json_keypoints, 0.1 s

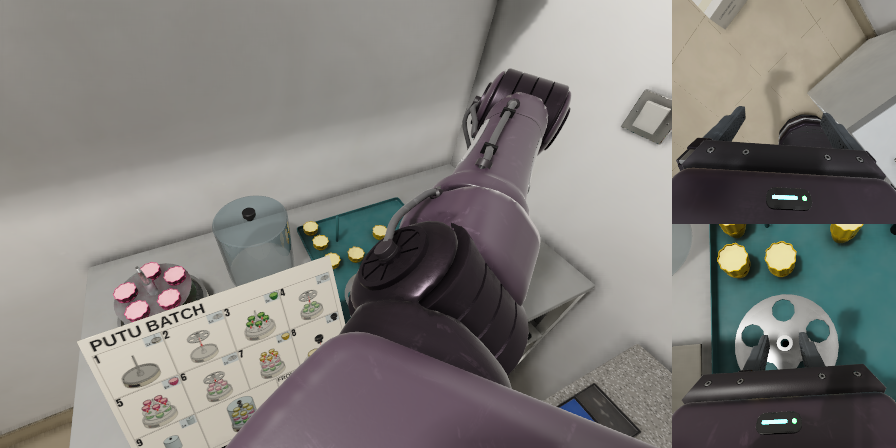R 186 -565 31, 39 -36 -85, -68 -73 0, 42. L 557 263 84, 10 0 -99, 0 -100 0, 110. Base. Head -66 45. Camera 87 -77 749, 28 -65 -70, -92 -40 0
{"right": {"points": [139.8, -521.4, 132.5, 207.5, -542.1, 30.7, 165.1, -587.6, 30.8]}, "left": {"points": [544.4, 263.2, 203.4, 556.9, 198.2, 84.0, 556.9, 328.2, 84.1]}, "base": [0.0, 0.0, 0.000], "head": [-1.157, 0.779]}

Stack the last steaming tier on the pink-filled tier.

{"right": {"points": [140.3, -520.9, 132.6, 198.3, -552.0, 30.9, 175.0, -577.0, 31.0]}, "left": {"points": [544.3, 263.3, 203.5, 556.8, 198.3, 84.1, 556.8, 328.3, 84.1]}, "base": [0.0, 0.1, 0.000]}
